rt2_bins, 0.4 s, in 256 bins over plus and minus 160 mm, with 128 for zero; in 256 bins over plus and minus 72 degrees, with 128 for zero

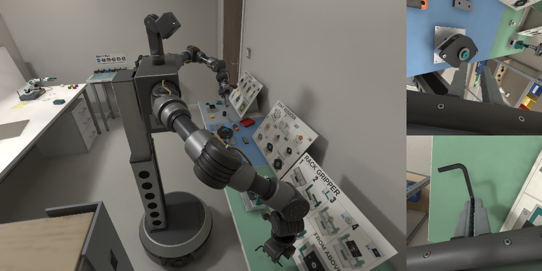R 395 -680 56, 0 0 -100, 89 46 0, 4. L 446 232 220, 1 -71 -71, -1 -71 71, 22. Base. Camera 120 -1013 818, 10 83 -55, 99 -15 -4

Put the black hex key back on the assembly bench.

0 128 127 101 128 128 128 254 128 128 128 128 128 128 203 128 128 128
